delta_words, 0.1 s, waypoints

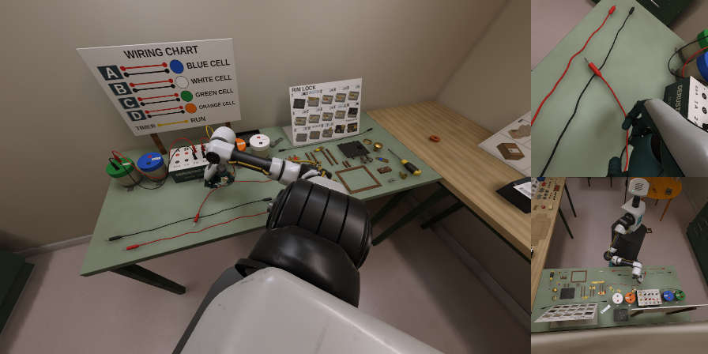R -172 592 444, 32 95 3, -94 32 -14, 26, tips 16 18 106, 17 76 108, 6 44 74, -10 40 66, -21 40 59. Base. Head -64 50. Camera 658, 0 77 64, 100 -1 0

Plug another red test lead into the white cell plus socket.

R left 49 down 12 near 43 tipnear 7 cw 8 tipleft 9 close 1t500501500i500500500m500500499r500500500l500501499 B500500499 E502500
